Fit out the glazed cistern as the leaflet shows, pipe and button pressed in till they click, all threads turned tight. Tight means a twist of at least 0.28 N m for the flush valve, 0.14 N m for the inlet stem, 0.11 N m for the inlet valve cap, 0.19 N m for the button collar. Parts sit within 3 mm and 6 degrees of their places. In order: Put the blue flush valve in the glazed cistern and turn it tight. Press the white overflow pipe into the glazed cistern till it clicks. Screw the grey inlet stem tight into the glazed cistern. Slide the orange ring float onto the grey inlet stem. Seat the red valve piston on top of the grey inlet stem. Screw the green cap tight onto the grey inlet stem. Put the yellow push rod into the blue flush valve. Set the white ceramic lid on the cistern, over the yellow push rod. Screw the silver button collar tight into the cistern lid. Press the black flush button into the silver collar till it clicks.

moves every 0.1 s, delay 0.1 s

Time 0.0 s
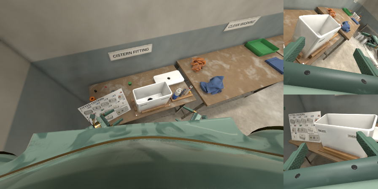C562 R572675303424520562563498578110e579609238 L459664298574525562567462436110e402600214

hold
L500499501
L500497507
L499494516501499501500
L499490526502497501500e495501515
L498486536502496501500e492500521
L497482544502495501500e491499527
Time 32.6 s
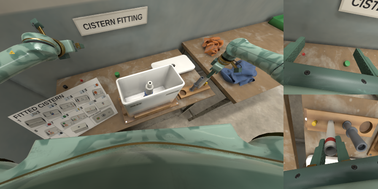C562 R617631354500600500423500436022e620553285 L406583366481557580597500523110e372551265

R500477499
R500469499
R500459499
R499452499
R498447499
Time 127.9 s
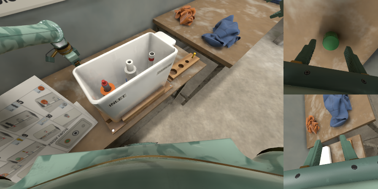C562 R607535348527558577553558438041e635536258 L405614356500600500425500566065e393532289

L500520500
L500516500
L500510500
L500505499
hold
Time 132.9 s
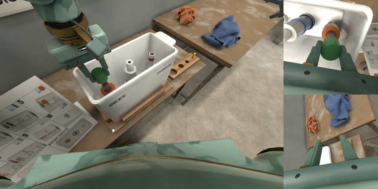C562 R607535349527558577553558438041e635536258 L467561299500600500417500444038e401486275

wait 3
L500500500
hold
L500500500
hold
hold
L500501499
L500503499
L500505499
L500505500
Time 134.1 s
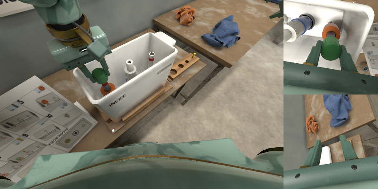C562 R607535349527558577553558438041e635536258 L467562300500600500417500444038e401486275

L500505500
L500505500
L500505499
L500505499
L499505500
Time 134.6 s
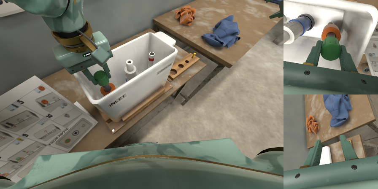C562 R607535349527558577553558438041e635536258 L467565300500600500417500444038e402487277

L499506500
L500506499
L500505499
L500505499
L500505499
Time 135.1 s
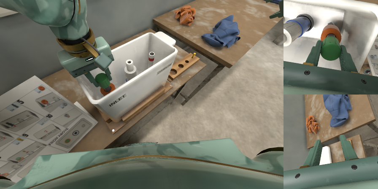C562 R607535349527558577553558438041e635536258 L467568300500600500417500444038e402489278

L500505500
L500504500
L500504500
L500504500
L500500500
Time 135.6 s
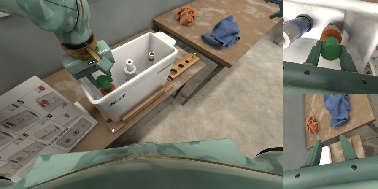C562 R607535349527558577553558438041e635536258 L467570300500600500417500444038e402490279

hold
hold
hold
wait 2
L500501500500506500500
L500502500500515500500
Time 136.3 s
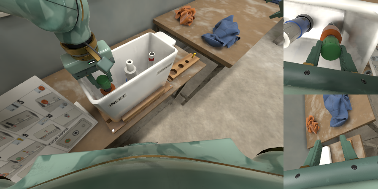C562 R607535349527558577553558438041e635536258 L467570300500600500417500444038e402490279

L500502500500531500500
L500502500500546500500
L500502500500554500500
L500502500500556500500
L500502500500555500500
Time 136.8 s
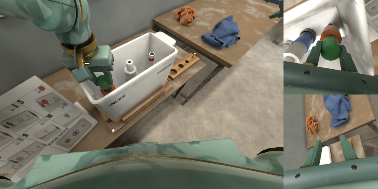C562 R607535349527558577553558438041e635536258 L467570300500600500400500504038e399497282

L499502500500556500500
L499501500500555500500
L500501500500556500500
L500501500501556500500
L500501500501555500500
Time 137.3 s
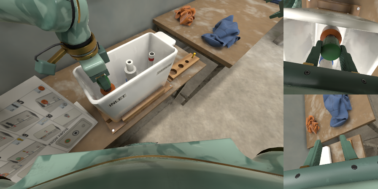C562 R607535349527558577553558438041e635536258 L467570299500600499452501588038e396508286

L499501500500555500500
L499501500500556500500
L500501500501555500500e500524506
L500501500501555500500
L500501500500555500500
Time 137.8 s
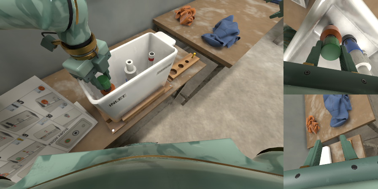C562 R607535349527558577553558438041e635536258 L467570299500600499550501587038e395519289

L499500500501556500500
L499500500501556500500e503524504
L499500501500555500500
L500500501501554500500
L500500500501555500500
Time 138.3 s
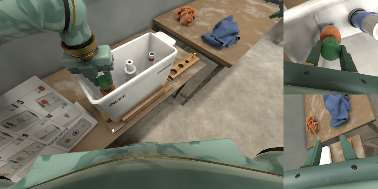C562 R607535349527558577553558438041e635536258 L467571299500600499600500503038e396531291

L499500501500555500500e502509501
L499500501501551500500e500501500
L499500500501532500500
hold
hold
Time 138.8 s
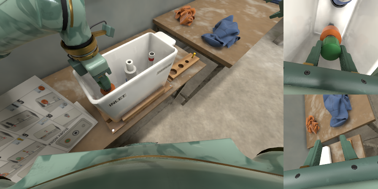C562 R607535348527558577553558438041e635536258 L467571299500600499565500424038e397535292

hold
L500499500500494500511
L500499500500486500500
L500499500501469500500
L500499499501453500500
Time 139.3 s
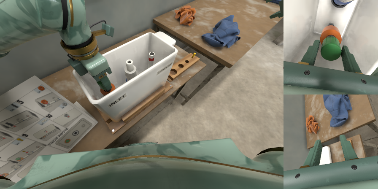C562 R607535348527558577553558438041e635536258 L467570299500600499571499429049e397534292

L500499499500447500500
L500499499500445500500
L500499500500444500500
L500499500500445500500
L500499500500445499500e498483495
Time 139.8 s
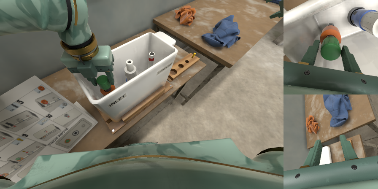C562 R607535348527558577553558438041e635536258 L467570299499600499599501517049e396522290

L500499499500445499500
L500500499500446500500
L500499499500445500500
L500499499500445500500
L500499499500444500500
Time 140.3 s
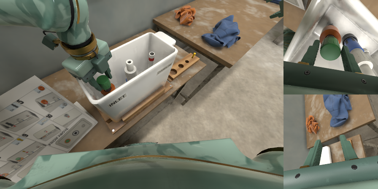C562 R607535348527558577553558438041e635536258 L467570299500600499537500593049e395511287

L500500500500445500500
L500499500500446500500
L500499500500445500500
L500499499500444499500
L500500499500445499500
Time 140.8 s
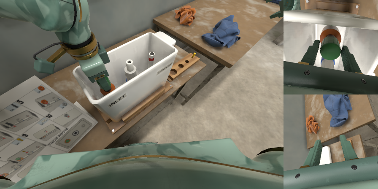C562 R607535348527558577553558438041e635536258 L467570300500600500439500580049e398500283

L500500499500446500500
L500499500500445500500
L500499500500445500500
L500499499500445500500e508484493
L500499499500444500500e505491496
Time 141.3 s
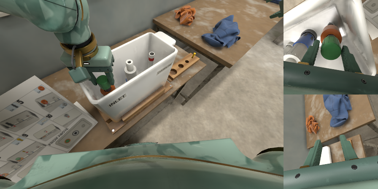C562 R607535348527558577553558438041e635536258 L467570300500600500401500490049e403488278

L500500499500445500500e503493497
L500500500500445500500
L500500499500445500500
L500499499500450500460
L500500499501473500460
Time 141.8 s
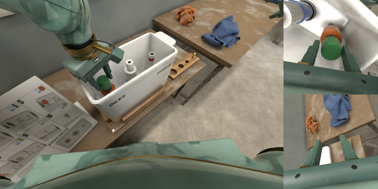C562 R607535349527558577553558438041e635536258 L467571300500600500458499409049e408481275

L499500500501502500460
L499501500500528500500
L500501500500545500500
L500501500500552500500
L500501500500553500500
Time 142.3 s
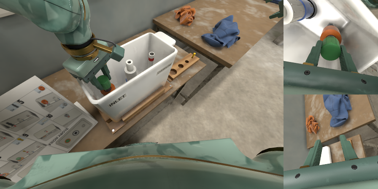C562 R607535349527558577553558438041e635536258 L467571300500600500456499410039e407483276

L500501500500554500500
L500501500500555500500
L500501500500554500500
L500501500500554500500
L500501500500553500500
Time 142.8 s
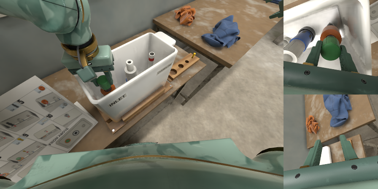C562 R607535349527558577553558438041e635536258 L467571299500600500400500496039e400494281

L500501500500553500500
L500501500500554500500
L500501500500554500500
L500501500500554500500
L500501500500553500500e496524507
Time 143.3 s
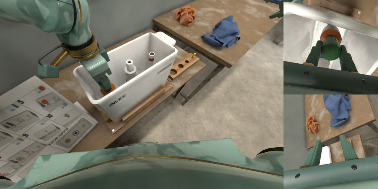C562 R607535349527558577553558438041e635536258 L467571299500600500441500581039e396505285

L500500500500553500500
L500500500500553500500
L500501500500554500500
L500501500500553500500
L500501500500552500500
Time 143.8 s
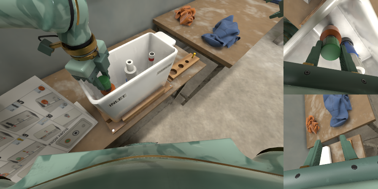C562 R607535349527558577553558438041e635536258 L467571299500600499525501597039e395516288

L500500500500552500500e501521505
L500500500501553500500
L500500500501552500500
L500500500500553501500e504522505
L500500500501553501500
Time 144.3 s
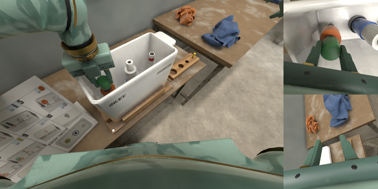C562 R607535349527558577553558438041e635536258 L467571299500600499597500524039e396527290

L499500500501552500500
L499501500501552500500
L500501500501552501500e503507502
L499500500501553500500e500499500
L499500500501552500500e498500499
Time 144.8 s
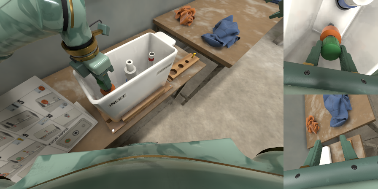C562 R607535349527558577553558438041e635536258 L467571299500600499574500433039e398536292

L499500500501549500500e501502500
L499500500501531500500
hold
hold
L499500500501500500500
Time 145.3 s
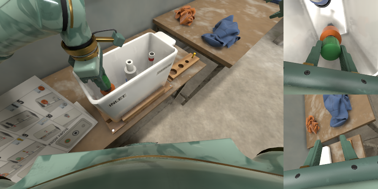C562 R607535349527558577553558438041e635536258 L467571299500600499517499401039e398536292

hold
hold
L499500500501493500511
L499499500501485500500
L500499500501469500500
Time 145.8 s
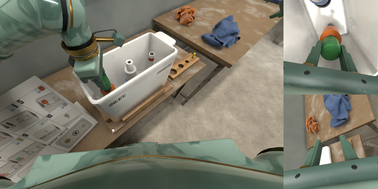C562 R607535349527558577553558438041e635536258 L467571299500600499519499402044e398536292

L500499499500453500500
L500499499500446500500
L500499500500445500500
L500499500500445500500
L500499499500445500500
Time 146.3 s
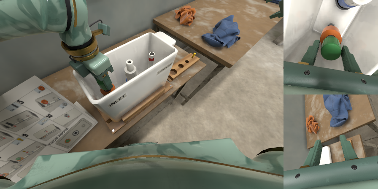C562 R607535349527558577553558438041e635536258 L467571300500600499585500447050e396526290

L500499499500445500500
L500500499500446500500
L500500500501445500500
L500499499500446500500e501482495
L500499499500445499500
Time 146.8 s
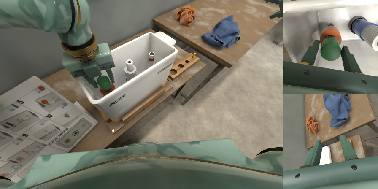C562 R607535349527558577553558438041e635536258 L467571300500600499590501545050e395514288

L500499499500445500500
L500500500500445500500
L501499500500445500500
L500499499500445500500
L500499499500450500487
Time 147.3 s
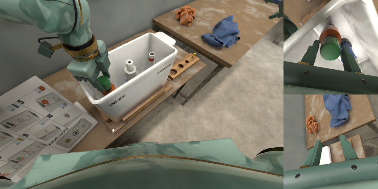C562 R607535349527558577553558438041e635536258 L467571300500600499508501600050e397504285

L500500499
L500501500500502500500
L500501500500527500500
L500501500500543500500
L499501500500549500500
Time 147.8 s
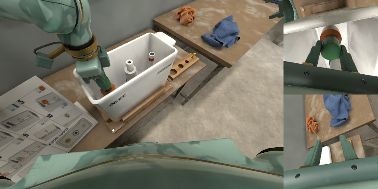C562 R607535349527558577553558438041e635536258 L467571300500600500481500598040e398501284

L499501500500551500500
L500501500500551500500
L500501500500551500500
L499501500500551500500
L499501500500552500500
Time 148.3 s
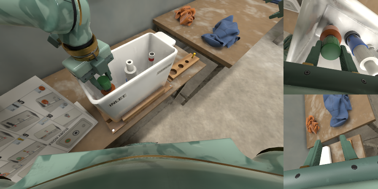C562 R607535349527558577553558438041e635536258 L467571300500600499566501576040e396511287

L500501500500551500500
L500501500500552500500
L500501500500551500500
L500501500500550500500
L500501500500545500500
